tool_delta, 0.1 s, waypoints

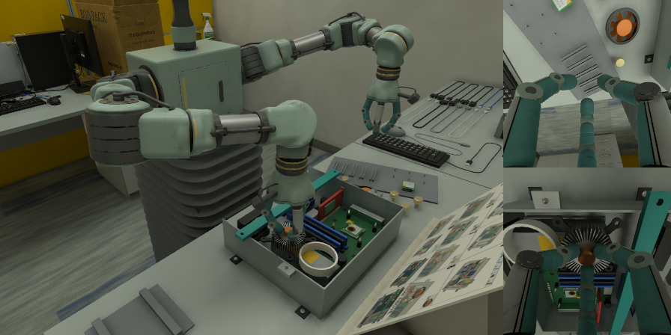R 68 467 530, 0 100 0, -25 0 97, 21, tips 0 -19 146, 15 10 146, -16 10 146. L 364 404 895, -1 100 0, -43 0 -90, 29, tips 0 23 147, 20 -11 147, -19 -11 146. Base. Camera 587, -1 51 86, 100 2 0

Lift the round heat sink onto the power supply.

R500500500500500500523t500488500i511506500m492505500 L500500500500500500499t500499500i500500500m500500500 B500501500
